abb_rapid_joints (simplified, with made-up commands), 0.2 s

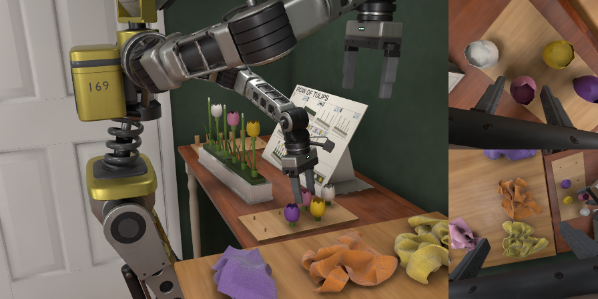R joints 120 65 -100 87 -77 112 -157, 418 -400 393, -8 0 -100, 0 100 0, 110. L joints 74 -8 -106 64 -103 62 20, 434 -129 54, 9 -15 -98, -84 -54 0, 56. Torso joints 448. Base. Camera -81 -1122 546, 27 91 -31, 96 -29 -4
T_ROB_R: MoveAbsJ [119.9,65.3,-100.2,86.8,-76.6,112.2,-157.3], v10, fine, tool0;
T_ROB_R: g_MoveTo 110.0;
T_ROB_L: MoveAbsJ [73.8,-8.3,-105.7,63.8,-102.8,61.8,20.2], v10, fine, tool0;
T_ROB_L: g_MoveTo 56.4;
Set_torso [448.0];
Set_base [0.0,0.0,0.0];

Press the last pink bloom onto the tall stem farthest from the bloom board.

T_ROB_L: MoveAbsJ [72.1,-8.9,-106.5,61.9,-103.5,60.4,19.5], v80, fine, tool0;
Set_base [-0.2,0.0,0.0];
